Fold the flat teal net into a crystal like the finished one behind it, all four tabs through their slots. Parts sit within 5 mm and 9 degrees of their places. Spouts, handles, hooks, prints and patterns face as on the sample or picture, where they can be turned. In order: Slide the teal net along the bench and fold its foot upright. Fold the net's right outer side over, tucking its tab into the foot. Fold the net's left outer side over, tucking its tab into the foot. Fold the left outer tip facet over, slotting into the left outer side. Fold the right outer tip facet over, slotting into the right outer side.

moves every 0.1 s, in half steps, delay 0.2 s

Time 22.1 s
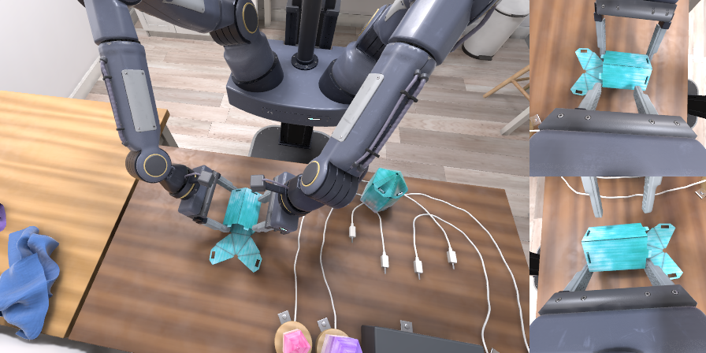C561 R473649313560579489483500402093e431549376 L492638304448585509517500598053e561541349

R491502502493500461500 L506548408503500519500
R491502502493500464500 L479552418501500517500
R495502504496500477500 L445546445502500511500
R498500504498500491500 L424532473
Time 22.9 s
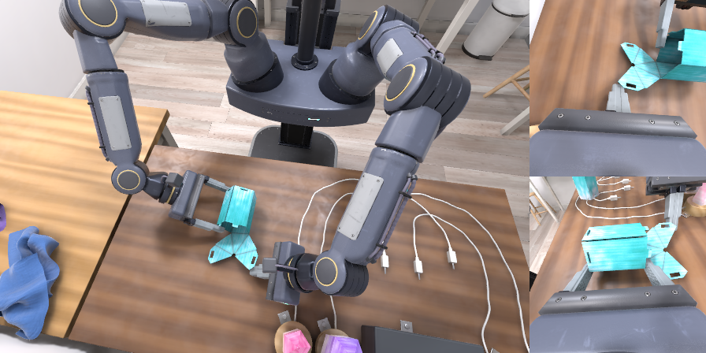C561 R470650313584553485483500402093e415564379 L485651277434574513518499598000e557571331

R510496499506500529500 L497470537499498496500
R510496499506500532500 L507476536498500491500
R510496499505500533500 L512484532497500487500
R508498501506500532500 L512494529497500484500
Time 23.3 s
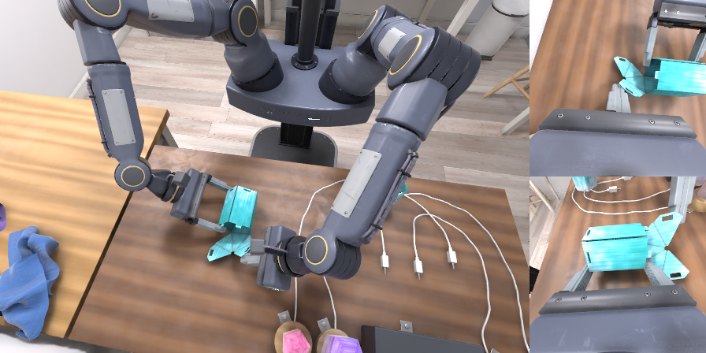C561 R471649313577563487483500402093e420559378 L482643283435575512517500599000e557561335

R506498500504500526500 L508498525497500481500
R506500500503500519500 L501500520497500481500
R503500500502500509500 L495500515498500486500
L493502514498500489500
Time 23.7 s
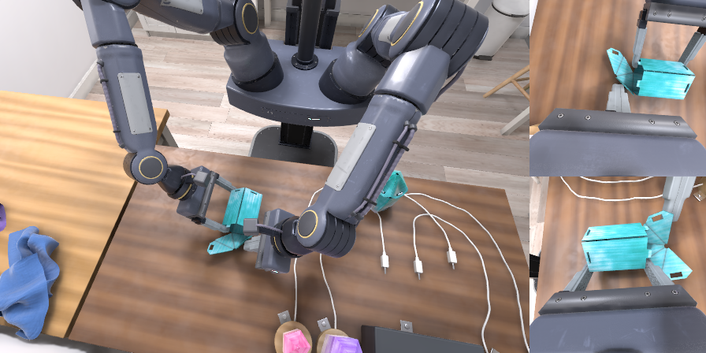C561 R473649313561578489483500402093e430549376 L484641289444582510517500599000e555553340

L493502514
L493502514
R501500502 L495504512
L493504511
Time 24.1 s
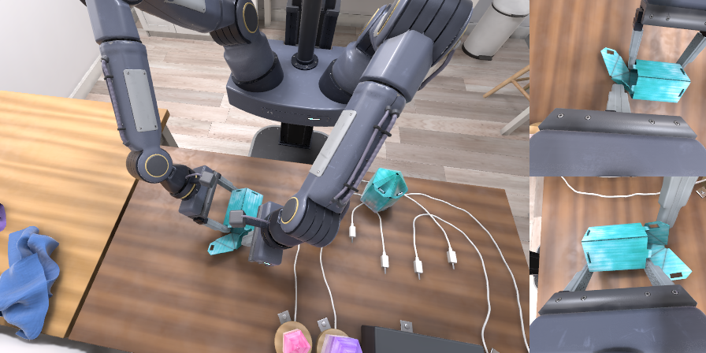C561 R473649313558581490483500401093e432548376 L483641291451587508517500599000e550551343

L493504511
L495504512
L499504511
L505504512
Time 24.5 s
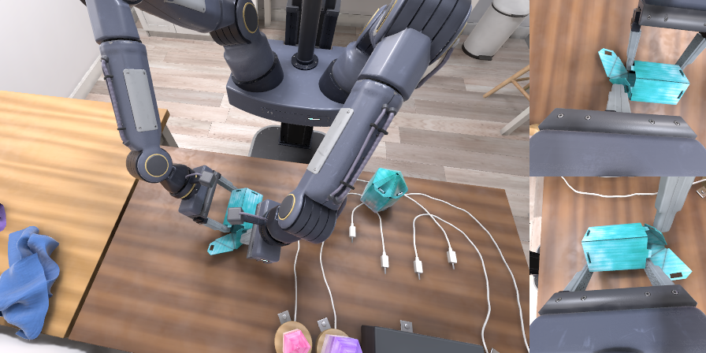C561 R473649313558581490483500402093e432548376 L482642293451587508517500599000e550551343

L509506511
L511504509
hold
hold
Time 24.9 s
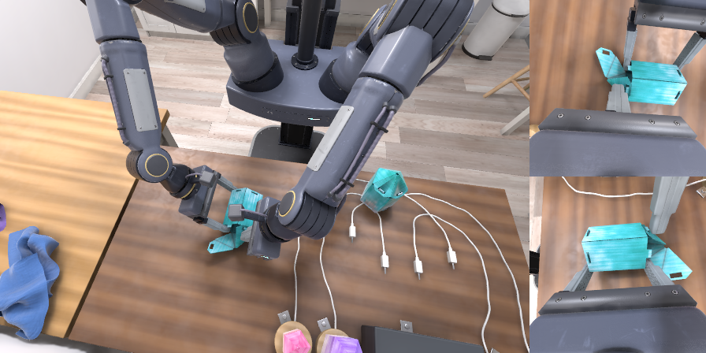C561 R473649313558581490483500401093e432548376 L482642294451587508517500599000e550550344

hold
R501498502500500500500
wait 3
R502498499500502500516 L509484492496506498500
L513468484492514497540
L511460491479528494540
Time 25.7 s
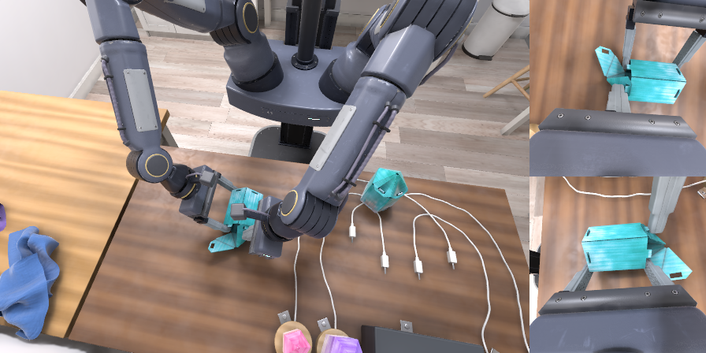C561 R473649313558581490483500401093e432548376 L483643295451586508517500599000e551550344

L506470510471538491540
L505476525465544490540
R500496503 L505480530465546490540
R493486504 L503480531465548490540
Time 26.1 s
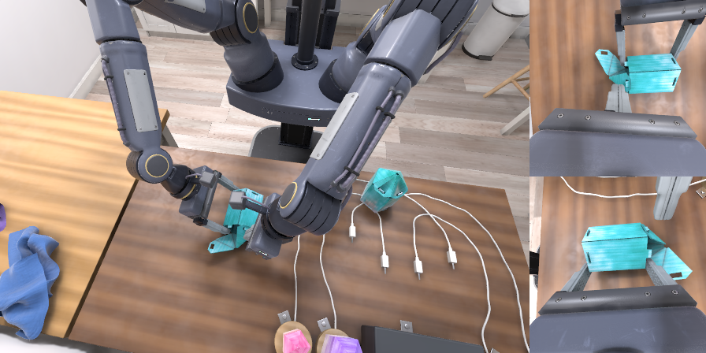C561 R473649312558581490483500402107e432548376 L485636294456589505535512593007e551546347

R480476504 L502480530464548489540
R455476499500500497500 L503482531464548489540
R436484489499500493460 L503488534464546489537
R433494471497500490460 L500502537464546489500
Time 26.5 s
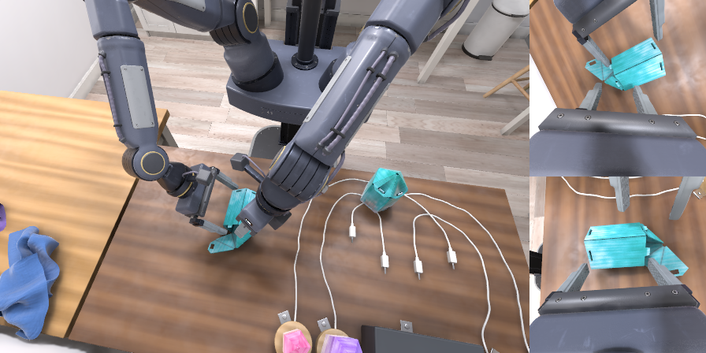C561 R471646313558581490483500402109e432547378 L485633300463593496565529570064e552538354

R444502453498500489460 L498514538464548489500
R468508438498500491460 L497522537467546489500
R486512428498500494460 L497522537467546489500
R499512425499500496460 L498524538465546490500
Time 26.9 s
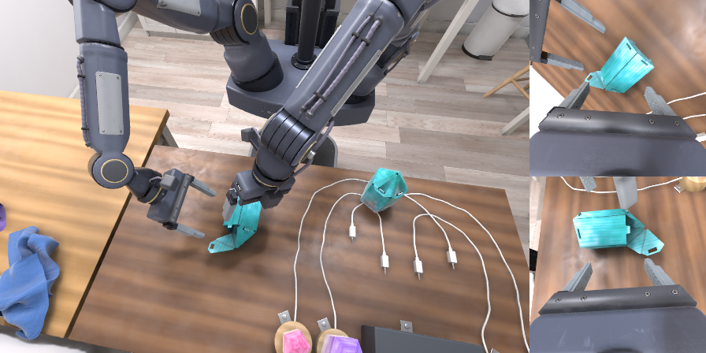C561 R458644307563577489483500402089e427553376 L485633307467593483586537534101e551533361

R503512429500500497460 L500522537465544490500
R505510448500502500460 L499518530475534492500
R504504471498502501469 L498510520485520495500
R502500487 L501504510493510498500
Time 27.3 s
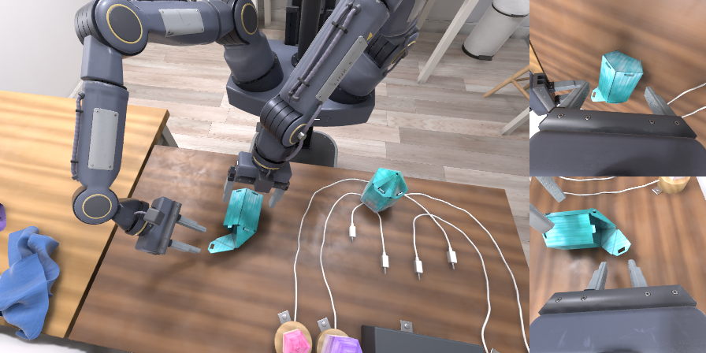C561 R456647291566574489483501401031e429566366 L484638314466590471594534495101e548530366

hold
hold
hold
L496514495
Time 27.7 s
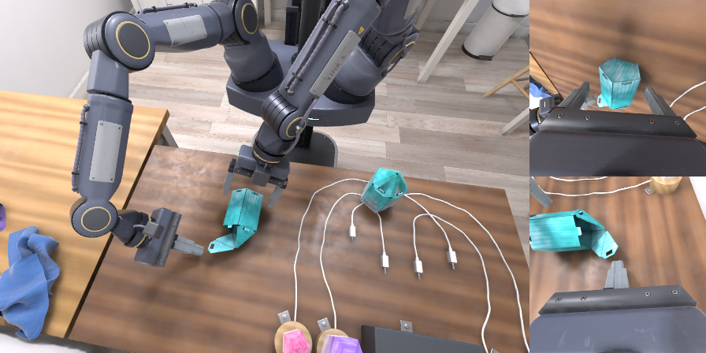C561 R456648287566574488482500402000e430569363 L484639317465588468594531483101e546529368

L491530489
L485542486
L484540487500500500470
L489530491
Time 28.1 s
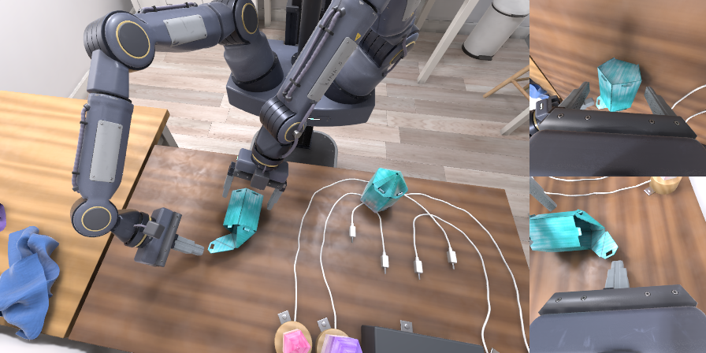C561 R456648287566574488482500402000e430569364 L483643316465588468594531483101e543531366

L496516495
L499506498
hold
hold
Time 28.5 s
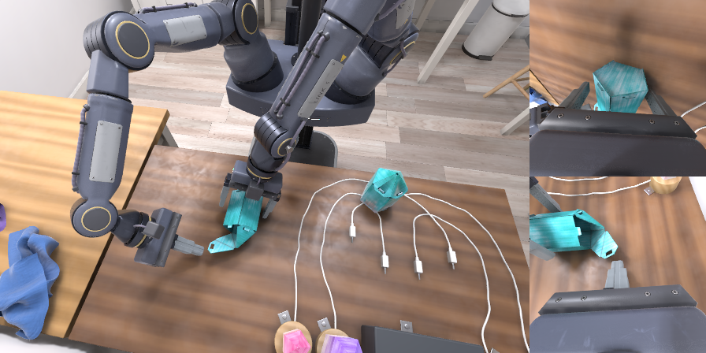C561 R456648287566574488482500402000e430569364 L480649313465588469594531483101e539536363

hold
hold
hold
R528506484
R551510470
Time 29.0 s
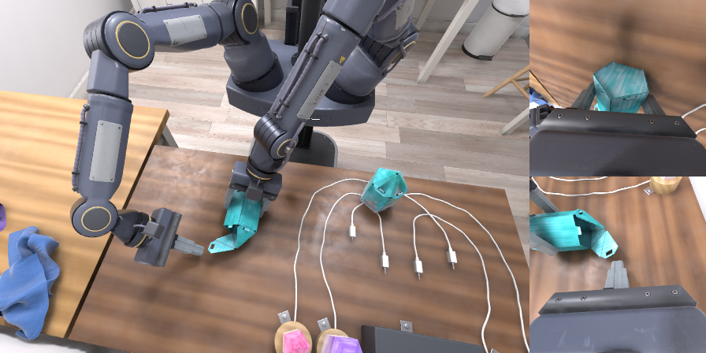C561 R456648287566574488482500402000e430569364 L480650313465588469594531483076e538536363

R546494487
R524472516
R516460534500500503500
R523464536501500507500
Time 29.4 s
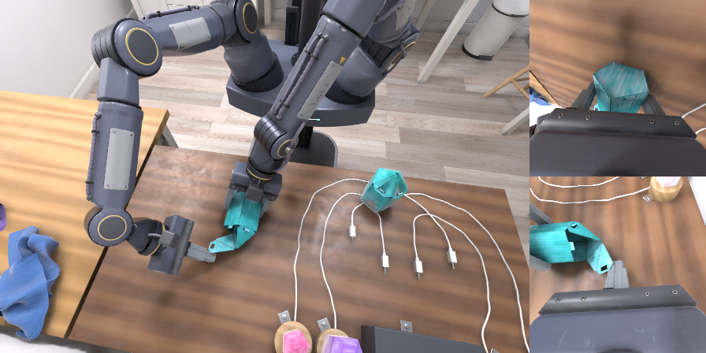C561 R464648284566574488482500402000e434570361 L480650313465588469594531483076e538536363

R525474529503500516500
R524482522504500520500
R521488516504498520500
R522492513504498520500
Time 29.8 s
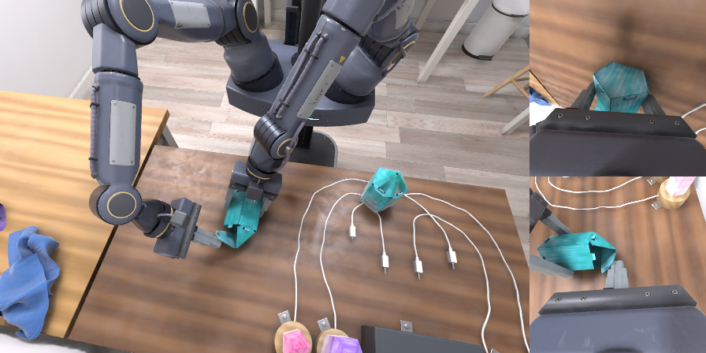C561 R468642291560579489482500402000e435559366 L480649313465588468594531483076e538536363

R519496510502500514500
R519498510501500507500
R515500511
R516502510501500502500 L501498502
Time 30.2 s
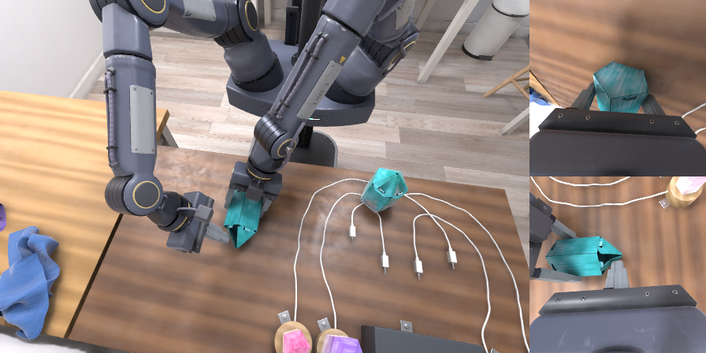C561 R472641293550586491483500402000e442552367 L480650313465588469594531483076e538536363

R515502508
R514502507 L501498502500500500500
R511504507
R509504508 L498498501
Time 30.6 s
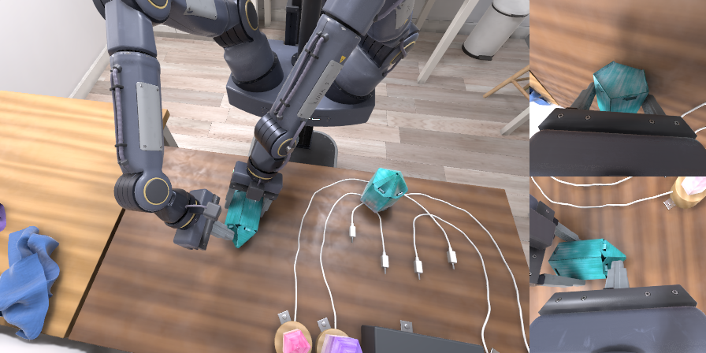C561 R474641294549587491482500402000e443550367 L480649313466588468594531484076e538536363

R506504510
R502506511
R499506514
R498508513
